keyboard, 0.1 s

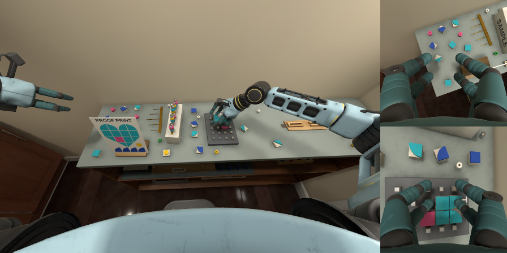R 121 496 382, -50 85 16, -3 -21 98, 35, tips 19 -26 131, 19 26 131, -19 26 131, -19 -26 131. L -422 308 303, 16 85 51, 95 0 -30, 36, tips 19 26 131, 19 -26 131, -19 -26 131, -19 26 131. Base. Head -3 56. Camera 573, 0 83 56, 100 0 0

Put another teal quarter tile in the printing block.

R> a19 r2 s9 e1 l2
